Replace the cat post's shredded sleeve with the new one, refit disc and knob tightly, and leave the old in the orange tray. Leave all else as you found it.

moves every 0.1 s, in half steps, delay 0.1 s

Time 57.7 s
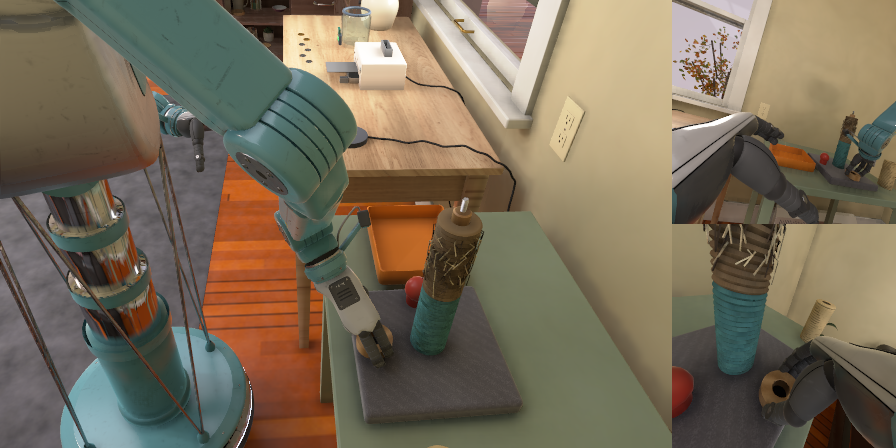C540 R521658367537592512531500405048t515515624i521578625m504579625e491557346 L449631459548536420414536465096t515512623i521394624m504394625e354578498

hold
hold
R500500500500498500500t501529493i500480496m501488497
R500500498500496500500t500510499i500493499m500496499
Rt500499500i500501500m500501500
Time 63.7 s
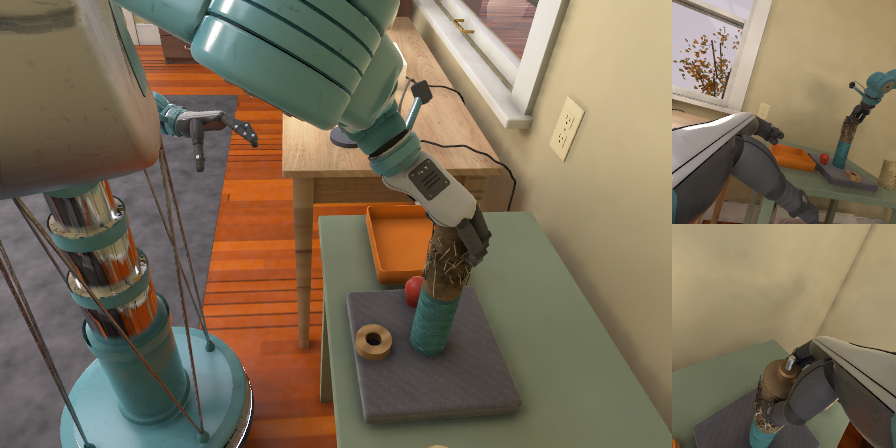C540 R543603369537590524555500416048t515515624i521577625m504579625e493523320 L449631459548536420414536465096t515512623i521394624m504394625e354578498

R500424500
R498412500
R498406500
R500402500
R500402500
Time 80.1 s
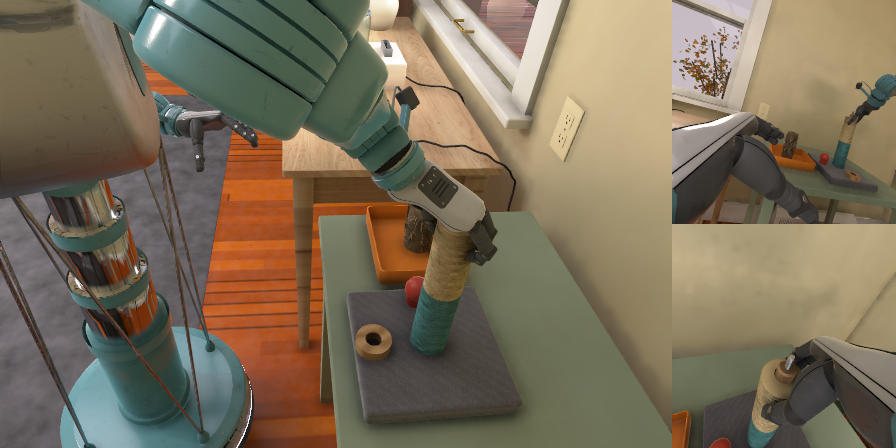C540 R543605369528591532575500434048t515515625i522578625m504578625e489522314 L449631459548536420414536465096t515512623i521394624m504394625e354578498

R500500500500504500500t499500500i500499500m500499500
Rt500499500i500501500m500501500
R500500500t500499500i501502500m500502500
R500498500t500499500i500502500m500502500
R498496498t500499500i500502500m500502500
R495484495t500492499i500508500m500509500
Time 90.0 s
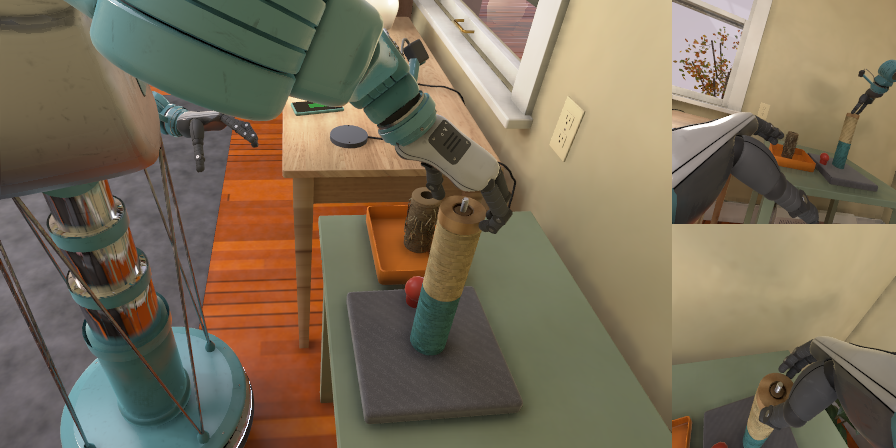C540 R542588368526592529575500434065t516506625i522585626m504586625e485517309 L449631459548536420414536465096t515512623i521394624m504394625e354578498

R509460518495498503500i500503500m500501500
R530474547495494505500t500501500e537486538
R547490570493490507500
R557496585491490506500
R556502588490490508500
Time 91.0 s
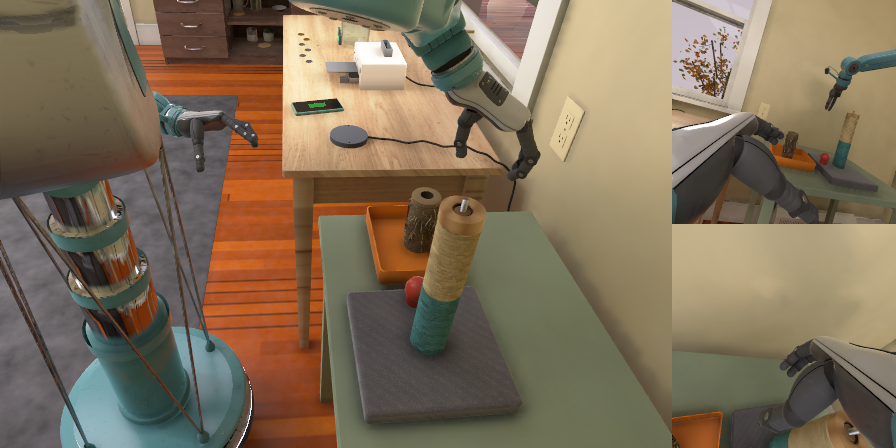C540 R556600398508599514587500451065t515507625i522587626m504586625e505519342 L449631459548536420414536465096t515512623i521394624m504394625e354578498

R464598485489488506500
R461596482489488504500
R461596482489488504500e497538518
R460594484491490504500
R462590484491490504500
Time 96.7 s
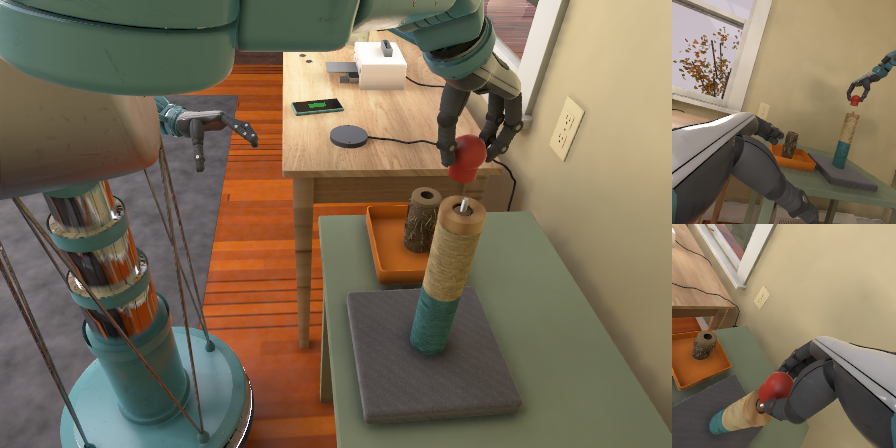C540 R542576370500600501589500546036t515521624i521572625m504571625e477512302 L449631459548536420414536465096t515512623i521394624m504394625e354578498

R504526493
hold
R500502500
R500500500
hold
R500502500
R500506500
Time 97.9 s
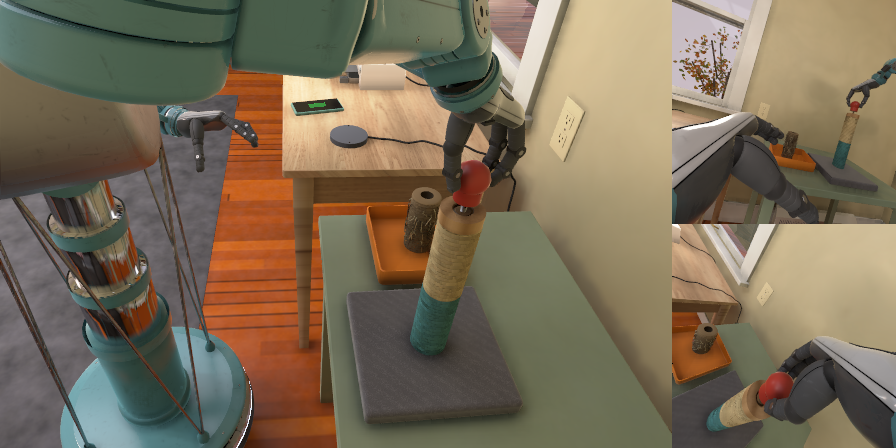C540 R543582369500600500589500546036t514521624i521572625m504572625e478513303 L449631459548536420414536465096t515512623i521394624m504394625e354578498

R500512500
R500510500
R500506500
R500500500
Rt505537487
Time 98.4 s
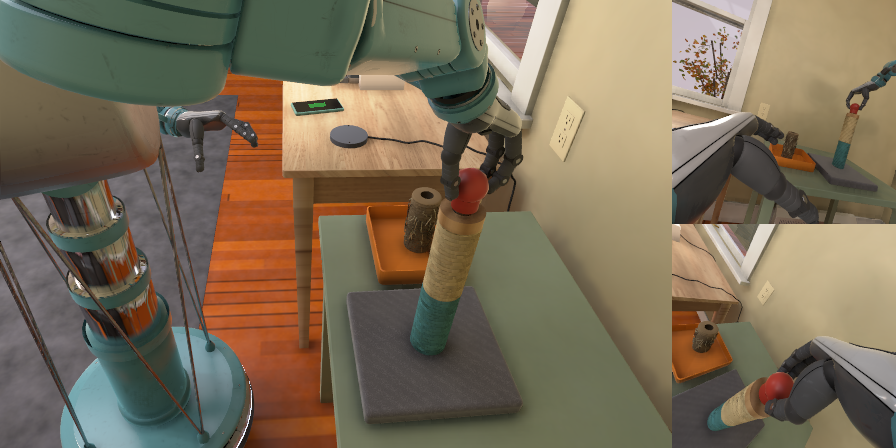C540 R543584369500600500589500546036t514521624i521572625m504571625e479513303 L449631459548536420414536465096t515512623i521394624m504394625e354578498

hold
hold
hold
hold
R502500500500514500500
R502500500498534502500
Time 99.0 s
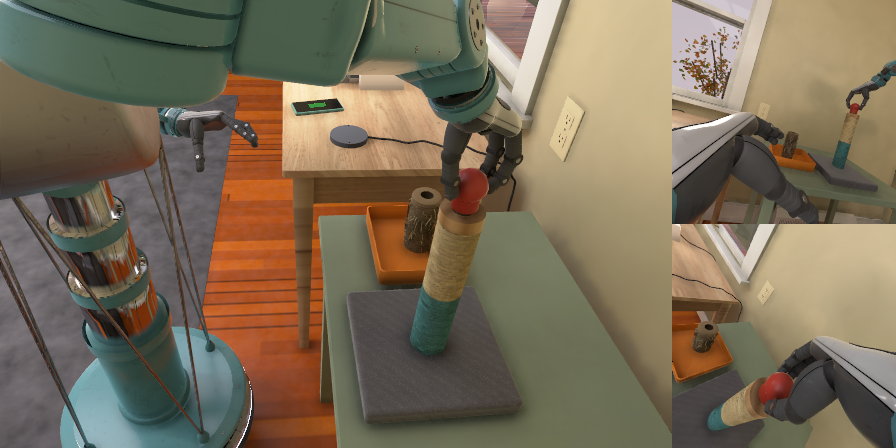C540 R543584369500600500592500540036t514521624i521572625m504571625e479513303 L449631459548536420414536465096t515512623i521394624m504394625e354578498

R502500500498564502500
R502500502498592500500
R502500500500606498500
R502500500500610498500
R502500500500610500500
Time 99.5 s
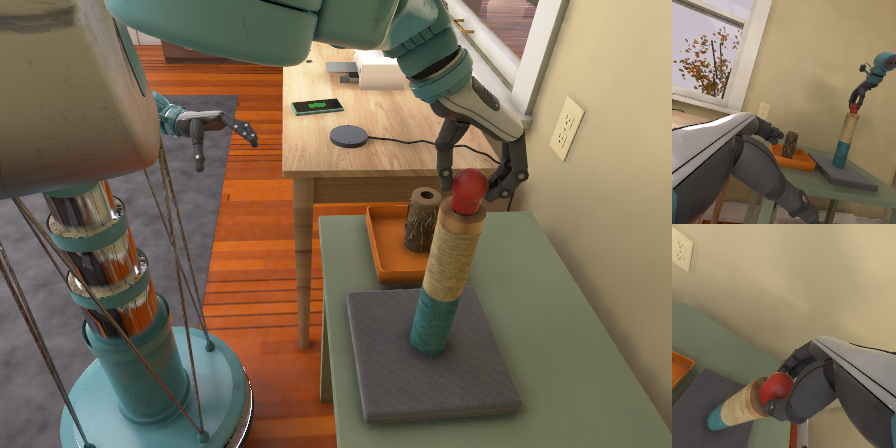C540 R543584369500600500589500454036t514521624i521572625m504571625e491512315 L449631459548536420414536465096t515512623i521394624m504394625e354578498

R502502500500610502500
R502500500500610502500e554500590
R502500500498610500500
R502500500498610500500
R500502500500612502500t507537487e525510568
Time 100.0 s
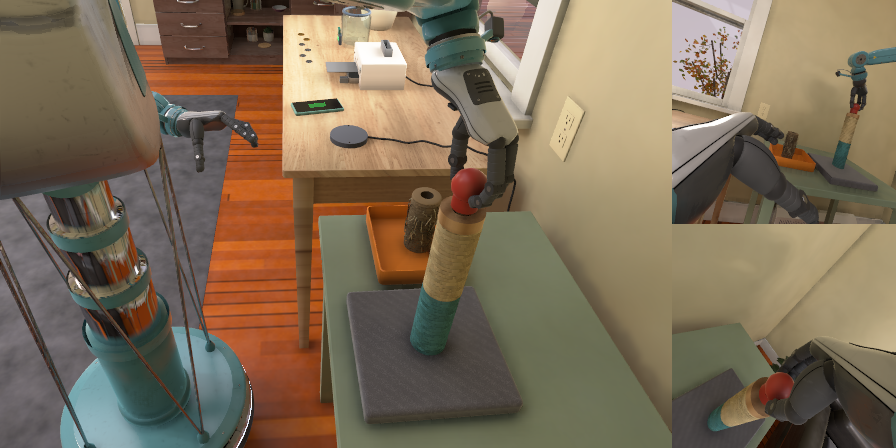C540 R544584369501600499517499402036t513521624i521572625m504571625e503513336 L449631459548536420414536465096t515512623i521394624m504394625e353578498

R500502500502612502500e520500563
R500500500500610500500e515490558
R502500500500610500500
R502500500500610498500
R502500500500610498500
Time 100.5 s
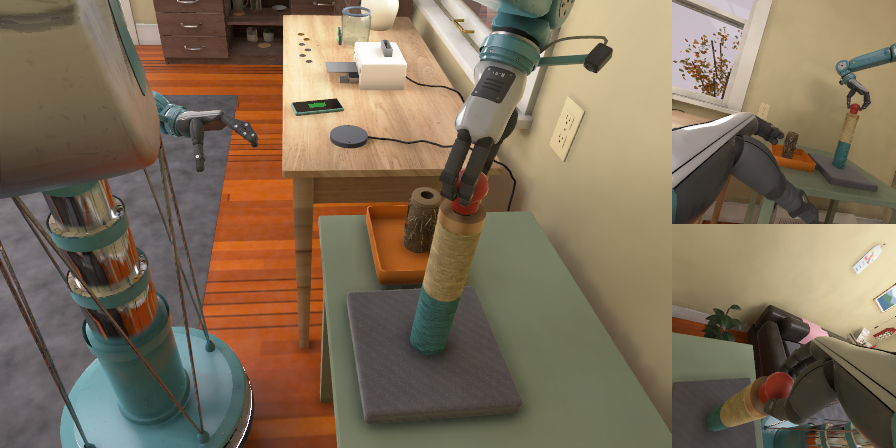C540 R543584369500600499424500435036t515521624i521572625m504571625e507515349 L449631459548536420414536465096t515512623i521394624m504394625e354578498

R502500500502610500500
R500502500502610498500
R500502500500610498500
R500500498500610498500
R500502500502610498500
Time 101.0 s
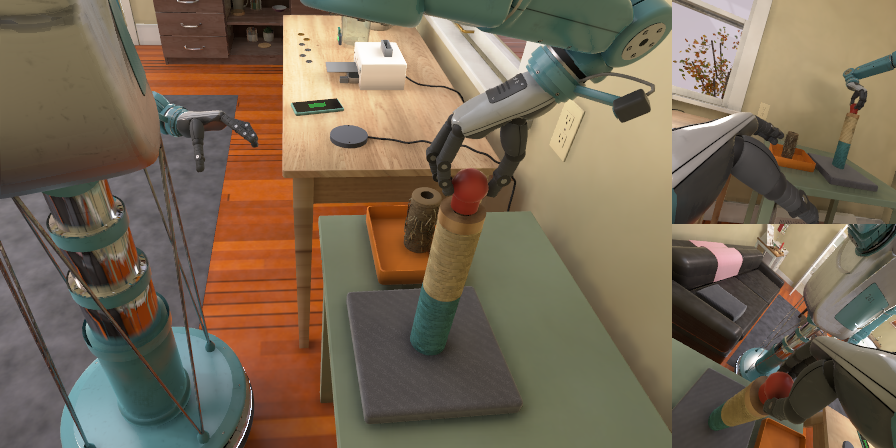C540 R543584369500600499405501530036t516521624i521572625m504571625e505519342 L449631459548536420414536465096t515512623i521394624m504394625e354578498

R500502500502612498500
R500500498502612498500
R500500500502612498500
R500502500502610498500
R500500500502606498500
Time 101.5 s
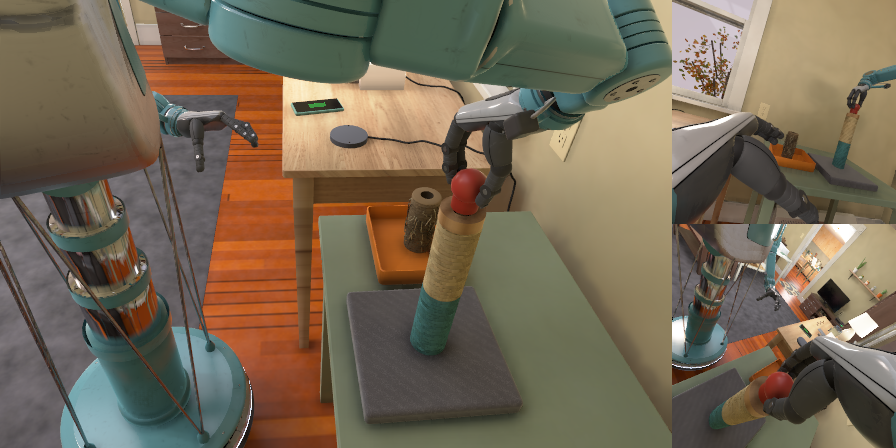C540 R543584369500600499487501599036t516521624i521572625m504571625e492517316 L449631459548536420414536465096t515512623i521394624m504394625e354578498

R500502500500602498500
R500502500500588498500
R500500500502570498500
R500500500502544498500t503537486
hold
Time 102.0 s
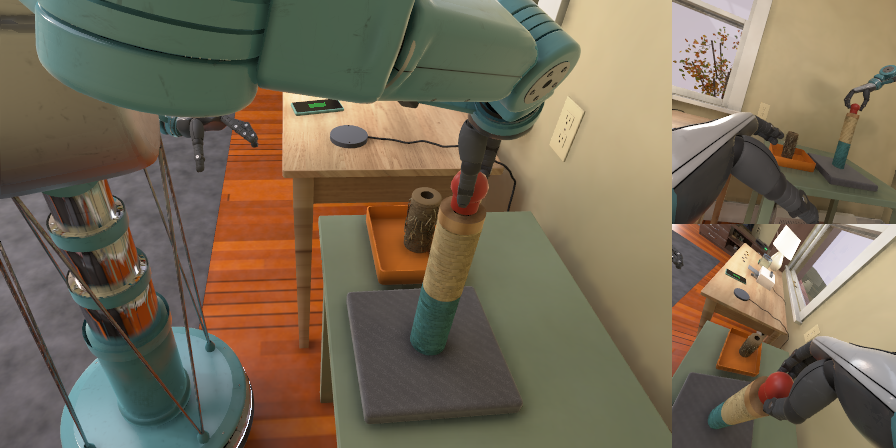C540 R543584369500600500548500588036t516521624i521572625m504571625e480515305 L449631459548536420414536465096t515512623i521394624m504394625e354578498

hold
hold
R502500500500498500500t502525494i500484496m500492498
R502500500500496500500t500506499i500496499m500498499
R502500500500492500500t500499500i500501500m500501500
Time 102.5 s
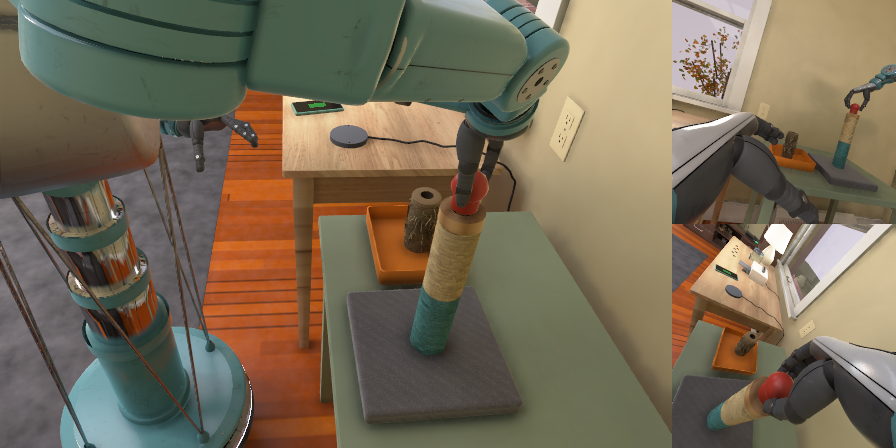C540 R543584369500600500547500589037t516520625i522572626m504571625e480515305 L449631459548536420414536465096t515512623i521394624m504394625e354578498

R502500500500484500500t500499500i499502500m500502500
R502500500498464500500t499499500i500502500m500502500
R500502500498442500500t499499500i500502500m500503500e531500527
R500500500500418502500t499495499i500505500m500506500
R502498500500400502500t499496500m500505500
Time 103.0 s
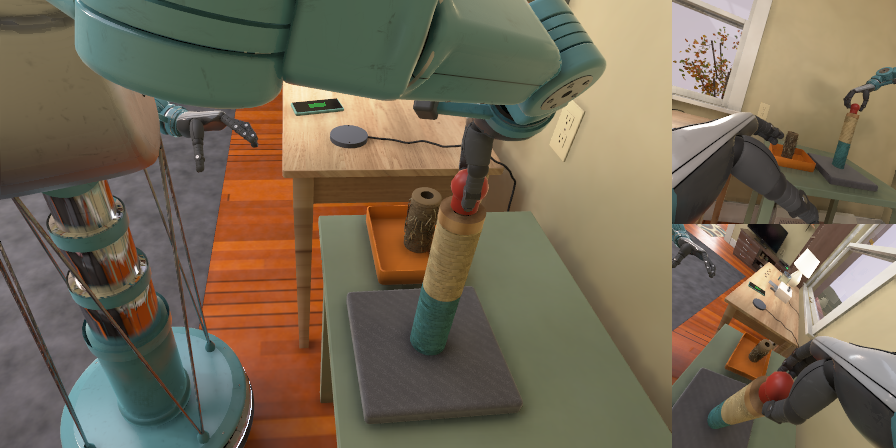C540 R543584369500600499505501600044t516517624i521576626m504575625e487515311 L449631459548536420414536465096t515512623i521394624m504394625e354578498

R502500502500392500500t500498500i500503500m500502500
R500502502500390500500t500501500i500499500
R500500502500390502500i500499500
R500500500498392502500
R500502500498392500500
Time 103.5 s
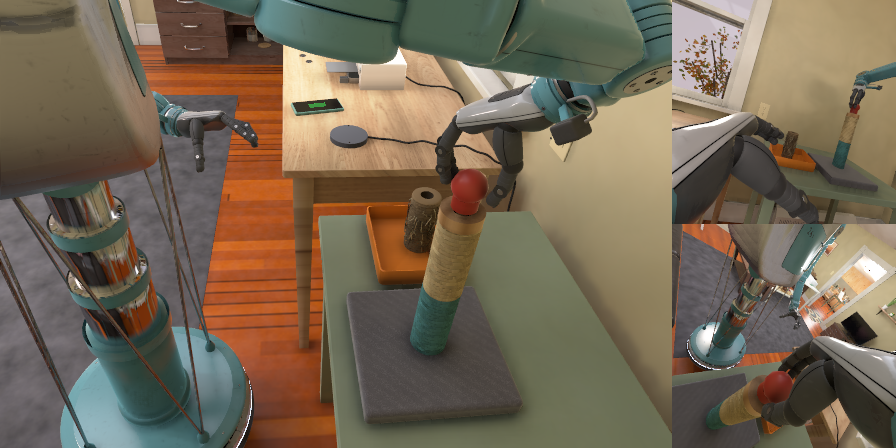C540 R544584369500600501418500558048t515515624i521578626m504578625e502519335 L449631459548536420414536465096t515512623i521394624m504394625e353578498

R498502500498390500500
R498500500496390499500
R500500500496390499500e513486547
R500502498496390499500
R500500498498390500500
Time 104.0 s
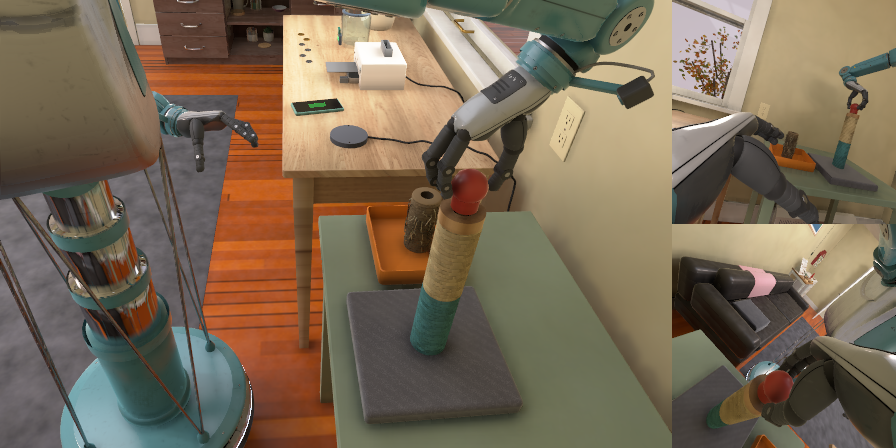C540 R543584369500600500413500451048t515515624i521578626m504578625e507517350 L449631459548536420414536465096t515512623i521394624m504394625e354578498

R500500498498392500500
R500500500500392500500
R500500500500392500500e494470468
R500500500500392500500
R500500500500392500500
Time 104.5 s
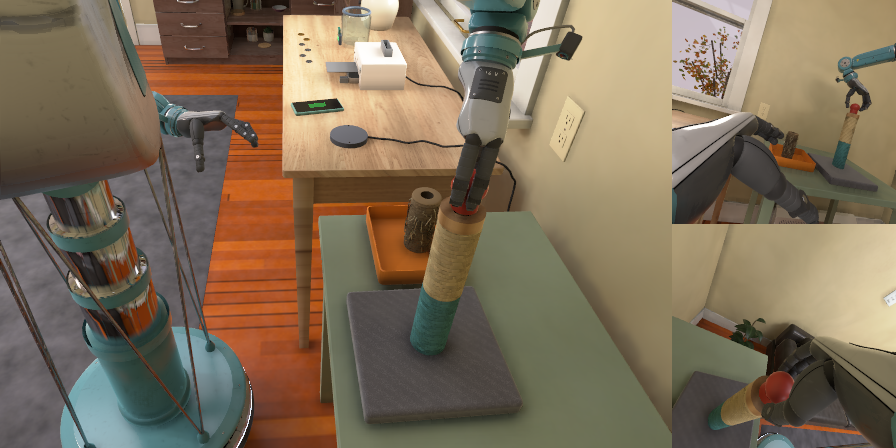C540 R543584369500600500486500401048t515515624i521578626m504578625e505510342 L449631459548536420414536465096t515512623i521394624m504394625e354578498

R500500500500392500500
R500500500500392500500
R500500500500392500500
R498502500500392502500
R498502500502394502500
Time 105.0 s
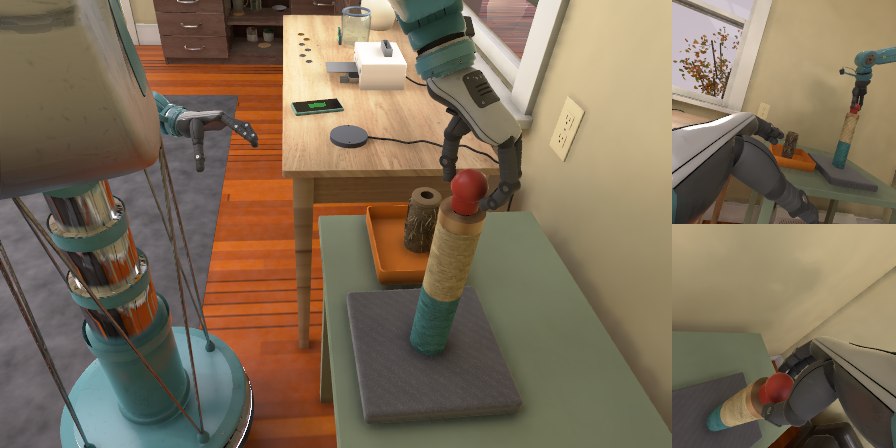C540 R543584369499600499583500445048t515515624i521578626m504578625e497508323 L449631459548536420414536465096t515512623i521394624m504394625e354578498

R500500500502394500500
R500498500502394500500
R500500498502398500500
R500500498502406500500
R502500498502418500500
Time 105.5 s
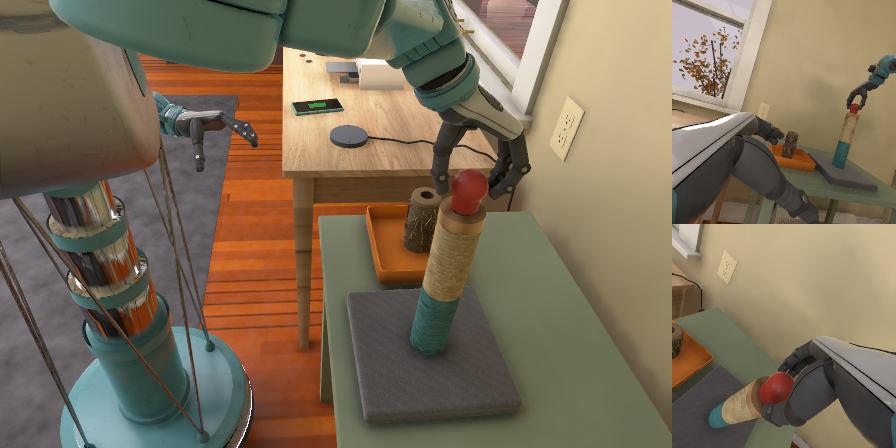C540 R543584369499600499596501527048t515515624i521578626m504578625e481512305 L449631459548536420414536465096t515512623i521394624m504394625e354578498

R504500499502434500500
R505498497502458498500
R502498498500482498500
R500500500500496500500
hold
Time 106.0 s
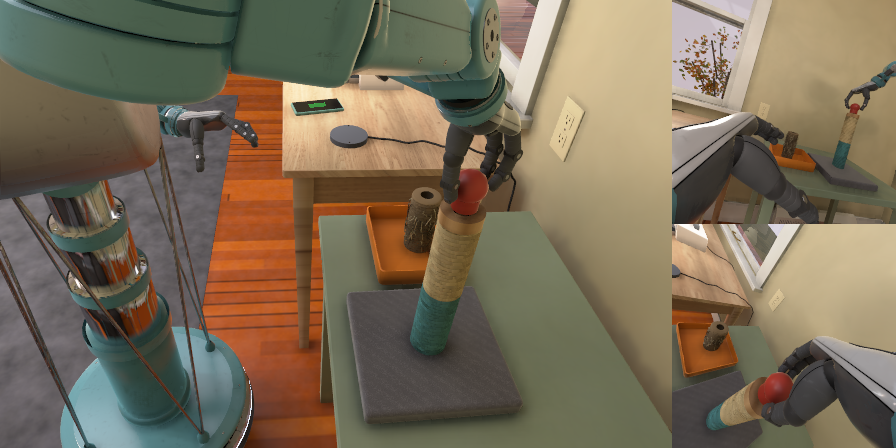C540 R543584369500600500581500558048t515515624i521578626m504578625e479513303 L449631459548536420414536465096t515512623i521394624m504394625e354578498

Ri500499500
R500500498t500505500i500495500m500495500
R500500498500504500500
R500500498502508500500i500494500m500495500
R500500500502510500500t499500500i500498500m500498500
R500500500500526500500t501514498i500490498m500496499
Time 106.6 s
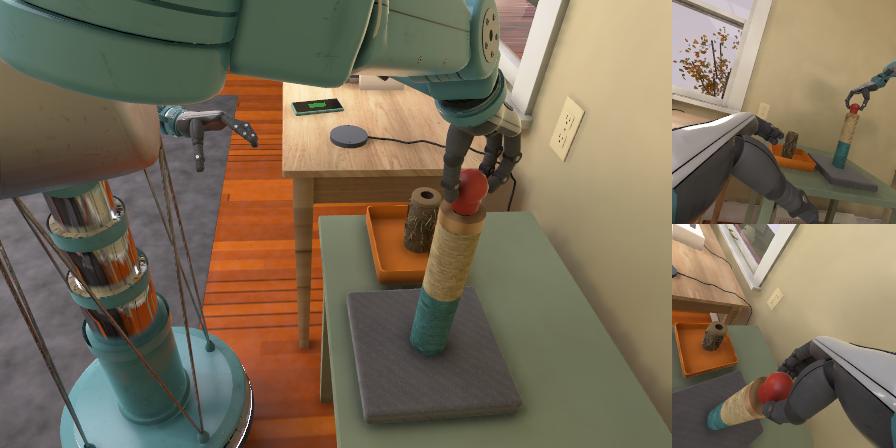C540 R543584369500600501584500555040t515518624i521574626m504573625e478513303 L449631459548536420414536465096t515512623i521394624m504394625e354578498

R498500500498548502500t502528493i499482495m501492497
R500500500498572502500t504537487i499476492m501489496
R500500500500594500500t504534488e540502534 Le500500500
R500500500500608498500t504534489i499476493m500488497
R502500500500610498500t504532490i499477493
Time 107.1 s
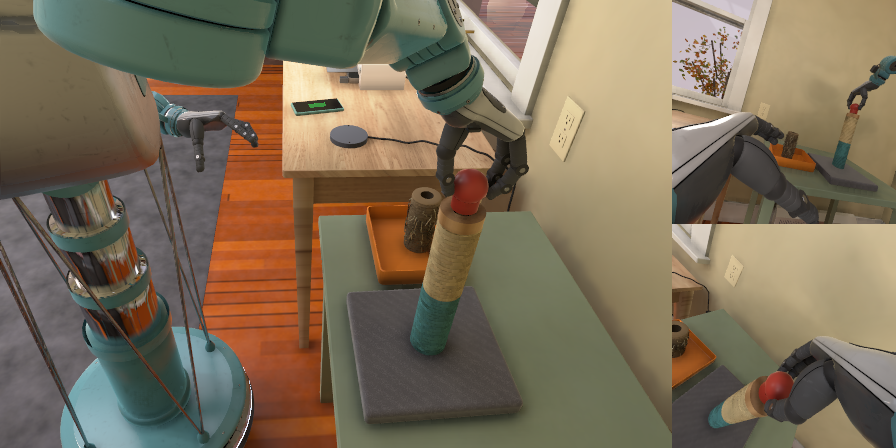C540 R543584369499600500600501496036t515521624i522572625m504572625e486513310 L449631459548536420414536465096t515512623i521394624m504394625e354578498

R502500500500610500500t504529491i499479494m500489497
R500500500500610502500t504526492i498482495m501491497e562496588
R500500500498610502500t504523494i498484496m501493498
R500500500498610502500t504520495i499486497e546500587
R500500500500612500500t503519496i499487497m500494498
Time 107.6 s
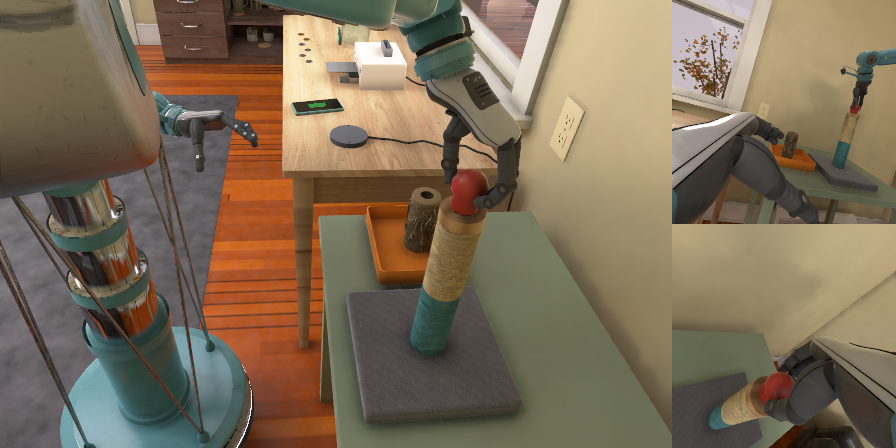C540 R543584369500600500549500413037t515520624i521572625m504571625e501513331 L449631459548536420414536465096t515512623i521394624m504394625e354578498

R500500500500612500500t503518496
R500500500500610502500e522500565
R500500500500610502500t503520496i499486497e518486563
R502500500500610500500t503523494i499484496m500493498
R502500500500608500500t503525494i499483496
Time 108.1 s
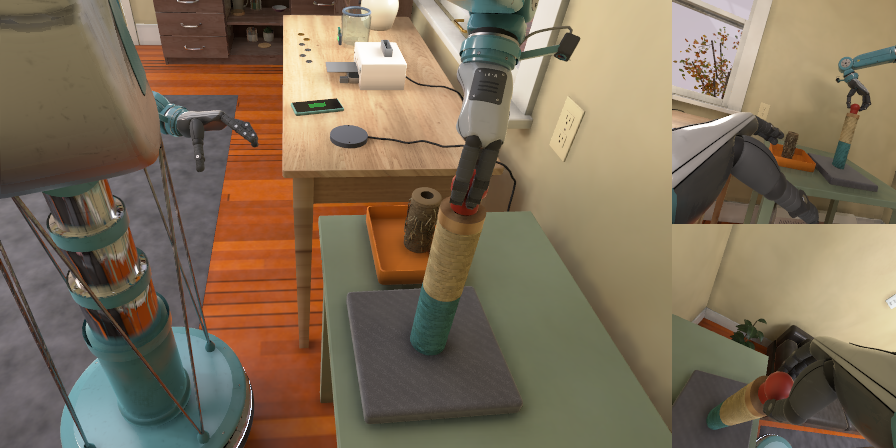C540 R543584369500600500441500419037t516520624i521572625m504571625e506514347 L449631459548536420414536465096t515512623i521394624m504394625e354578498

R500500500500608500500
R500500500500608500500m501492498
R500500500500608500500
R500500500498608500500
R500500500500608500500e488500445
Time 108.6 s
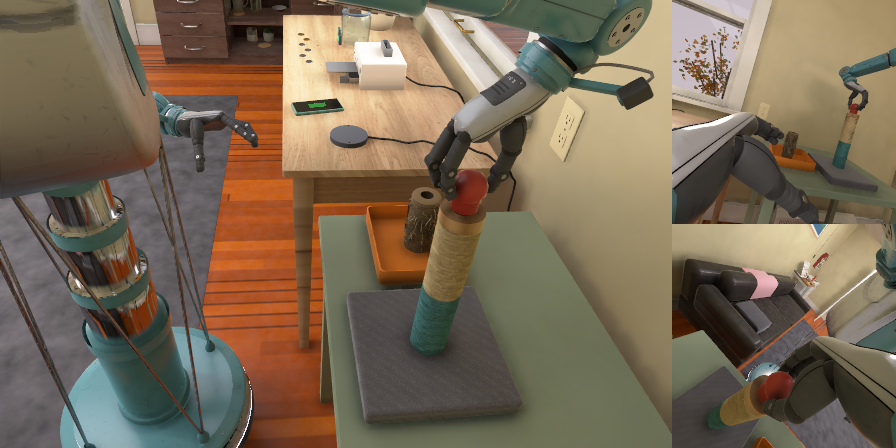C540 R543584369500600500400500498036t516520624i521573626m504571625e506519347 L449631459548536420414536465096t515512623i521394624m504394625e354578498

R500500500500608500500t502523494m501493498
R500500500500610500500
R500500500500610500500
R500500498500610500500
R500500498502608500500
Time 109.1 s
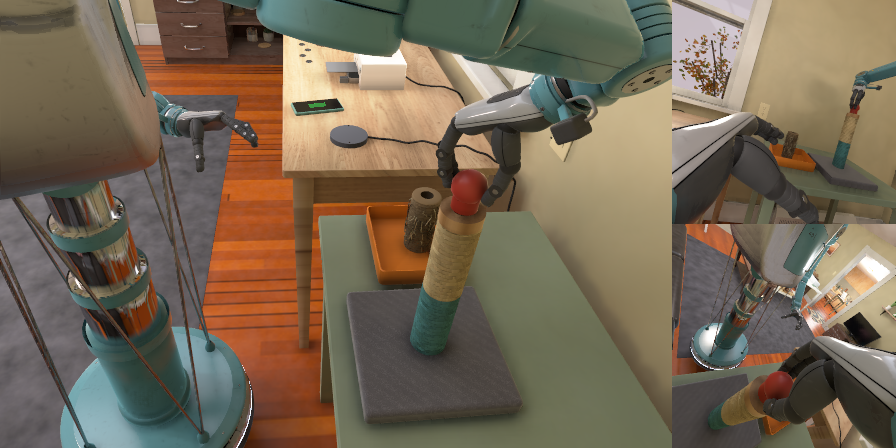C540 R543584369500600499446501584037t516520624i521573626m504571625e496517322 L449631459548536420414536465096t515512623i521394624m504394625e354578498

R500500500502606498500t501522495i500484496m500493498
R500502498500602498500
R500500498500592500500
R500500500500574500500
R500500500500550498500
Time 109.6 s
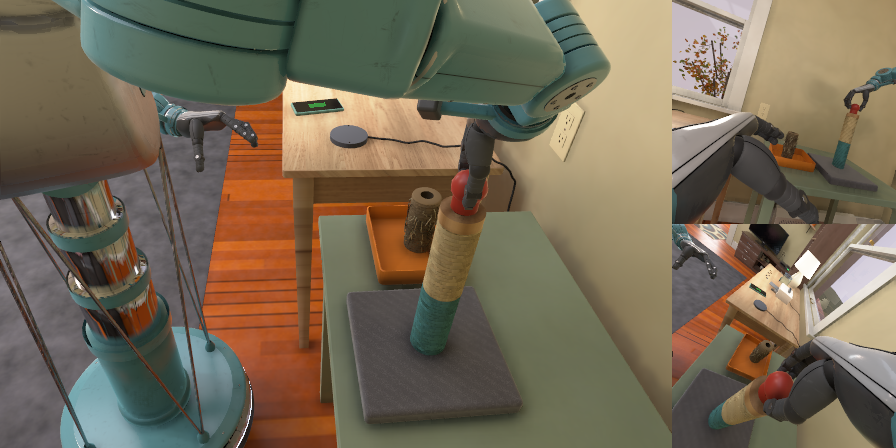C540 R543584369499600500540501591037t516520624i522572625m504571625e482515306 L449631459548536420414536465096t515512623i521394624m504394625e354578498

R500500500500524498500
hold
R500500500
hold
Rt501512498i499491498m500496499
R500500500500496500500t500501500i500499500m500499500
